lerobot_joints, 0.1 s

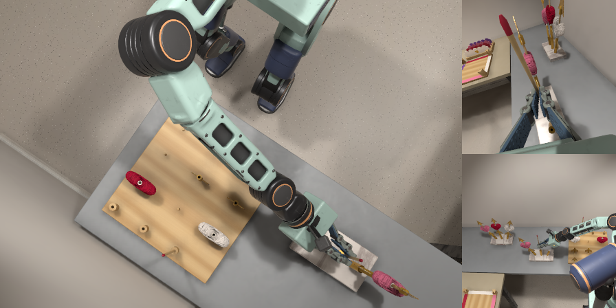R joints 1 63 52 103 22 3 90, 433 506 933, 4 76 -64, 100 -5 0, 4. Torso joints 410. Base. Camera 516 261 2158, -10 -6 -99, -57 82 0
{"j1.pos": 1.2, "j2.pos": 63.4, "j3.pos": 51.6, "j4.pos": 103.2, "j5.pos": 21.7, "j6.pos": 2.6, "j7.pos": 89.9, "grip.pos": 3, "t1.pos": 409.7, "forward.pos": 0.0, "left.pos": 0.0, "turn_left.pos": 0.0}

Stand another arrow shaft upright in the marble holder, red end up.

{"j1.pos": 1.2, "j2.pos": 64.1, "j3.pos": 51.7, "j4.pos": 103.0, "j5.pos": 21.4, "j6.pos": 2.2, "j7.pos": 89.6, "grip.pos": 0, "t1.pos": 409.5, "forward.pos": 0.0, "left.pos": 0.0, "turn_left.pos": 0.0}
